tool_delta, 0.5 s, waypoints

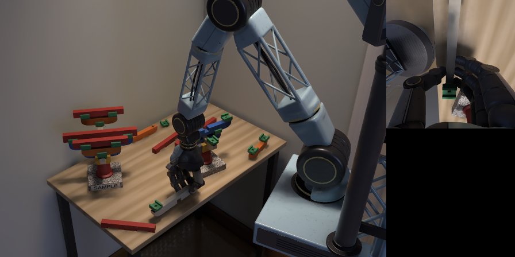R -2 1165 1360, 0 100 0, -71 0 70, 14, tips 0 -21 176, 30 17 178, 0 17 179, -30 16 178. Camera 1226, 1 56 83, 100 -1 0

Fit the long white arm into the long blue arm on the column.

R464490378500501487487t500520491i500489496m500488495r500490496
